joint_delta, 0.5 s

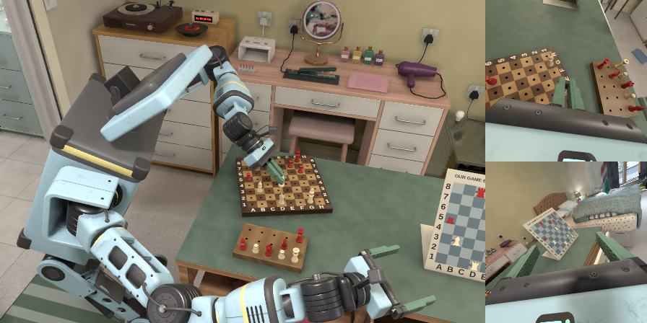R joints 100 46 -37 54 -81 38 -32, 787 -453 1168, 93 35 -8, 34 -93 -15, 110. L joints 144 25 -110 113 -121 49 77, 566 0 1045, 66 -39 -64, -49 -87 2, 7. Torso joints 397. Base. Camera 431 -981 1848, 1 80 -60, 100 0 2

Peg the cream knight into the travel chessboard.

R499500500499500500499500 L509520484522475662655494 T501
